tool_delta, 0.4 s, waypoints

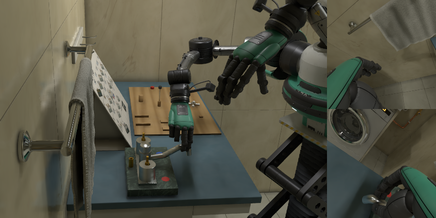R 96 565 1026, 0 100 0, 9 0 -100, 12, tips 16 29 124, 23 55 126, 7 55 126, -11 43 56, -22 42 51. L 182 268 733, 0 100 0, 89 0 45, 96, tips 15 12 123, 21 -106 124, 4 -106 125, -13 -107 122, -28 -104 102. Base. Camera 669, 2 39 92, 100 -5 0

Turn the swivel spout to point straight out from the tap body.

R500494500501500496488t502534486i496481492m497480488r500499500l501500500 L501500500 B500500500
